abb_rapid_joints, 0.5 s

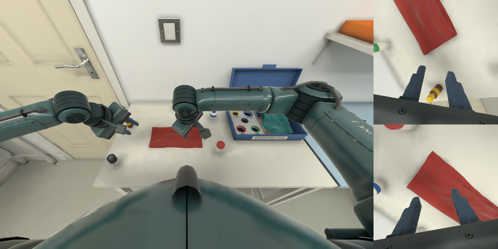R joints 82 16 -91 106 64 -94 38, 434 -13 95, 30 -9 -95, -74 61 -29, 52. L joints 71 71 -79 130 65 -63 109, 428 217 118, 44 -25 -86, -60 64 -49, 35. Torso joints 346. Base. Head 0 48. Camera 108 0 492, 67 0 -74, 0 -100 0
T_ROB_R: MoveAbsJ [82.0,16.0,-90.7,105.7,64.3,-94.3,37.8], vmax, fine, tool0;
T_ROB_R: g_MoveTo 51.6;
T_ROB_L: MoveAbsJ [71.5,70.6,-78.9,130.3,64.8,-63.2,108.8], vmax, fine, tool0;
T_ROB_L: g_MoveTo 35.2;
Set_torso [346.2];
Set_base [0.0,0.0,0.0];
Set_head [0.0,48.0];

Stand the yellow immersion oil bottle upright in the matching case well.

T_ROB_R: MoveAbsJ [78.8,10.9,-86.5,94.6,68.1,-95.8,49.0], vmax, fine, tool0;
T_ROB_R: g_MoveTo 57.7;
T_ROB_L: MoveAbsJ [74.3,69.9,-79.0,124.5,69.7,-65.7,84.4], vmax, fine, tool0;
Set_base [0.0,-0.1,0.0];
Set_head [-0.1,47.9];
